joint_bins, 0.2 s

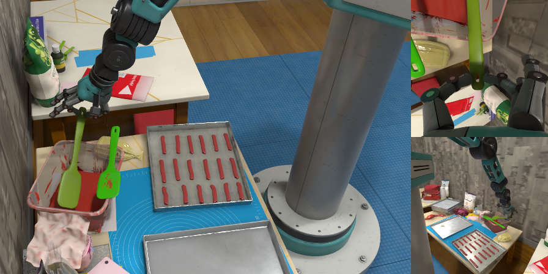R joints 52 104 47 6 2 -5, 393 -537 153, 20 -43 -88, 60 -65 46, 14, tips 0 -18 108, 19 65 122, 0 11 109, -19 65 122. Camera 1035 122 898, -67 -33 -67, -49 87 6

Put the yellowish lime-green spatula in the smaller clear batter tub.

128 143 104 129 139 128 0 128 125 130 128 128 128 128 133 132 128 128 128
